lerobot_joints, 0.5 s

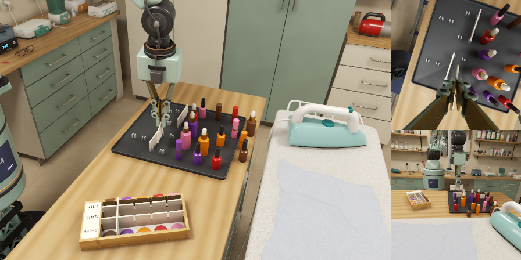R joints -22 32 122 7 26 -84, 604 253 132, -2 5 -100, 98 18 -1, 3. Torso joints 148. Camera 956 -569 729, -22 78 -58, 95 30 4
{"j1.pos": -22.3, "j2.pos": 31.9, "j3.pos": 122.5, "j4.pos": 6.6, "j5.pos": 25.6, "j6.pos": -83.9, "grip.pos": 1, "t1.pos": 148.3}

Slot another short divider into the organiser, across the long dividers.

{"j1.pos": -10.5, "j2.pos": 31.2, "j3.pos": 124.0, "j4.pos": 5.8, "j5.pos": 25.9, "j6.pos": -103.0, "grip.pos": 0, "t1.pos": 148.4}
